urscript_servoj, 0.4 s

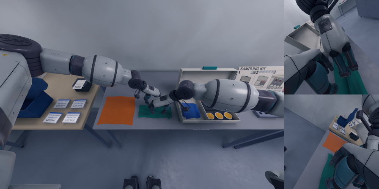R joints 80 60 -92 124 82 -44 -23, 470 -112 84, 0 0 -100, 13 99 0, 44, tips 21 26 153, 30 90 155, 6 90 155. L joints 103 31 -117 109 83 -27 -2, 552 -75 84, 0 0 -100, -15 99 0, 44, tips 21 -26 153, 30 -91 154, 6 -90 154. Torso joints 546. Base. Head 0 50. Camera 136 0 670, 64 0 -77, 0 -100 0
servoj([1.3877, 1.0526, -1.6027, 2.1678, 1.4328, -0.7634, -0.4020]) # right
rq_move(161) # right
set_thumb([0.021, 0.026, 0.153]) # right
set_index([0.030, 0.090, 0.155]) # right
set_middle([0.006, 0.090, 0.155]) # right
servoj([1.8024, 0.5341, -2.0452, 1.9032, 1.4506, -0.4799, -0.0430]) # left
rq_move(160) # left
set_thumb([0.021, -0.026, 0.153]) # left
set_index([0.030, -0.091, 0.154]) # left
set_middle([0.006, -0.090, 0.154]) # left
set_torso([0.546])
set_base([0.000, 0.000, 0.0000])
set_head([-0.0003, 0.8731])

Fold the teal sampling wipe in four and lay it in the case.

servoj([1.3931, 1.0044, -1.6025, 2.1271, 1.5387, -0.8048, -0.5804]) # right
rq_move(160) # right
set_thumb([0.021, 0.025, 0.153]) # right
servoj([1.7763, 0.4972, -2.0156, 1.8329, 1.6792, -0.5108, -0.3647]) # left
set_head([-0.0016, 0.8731])
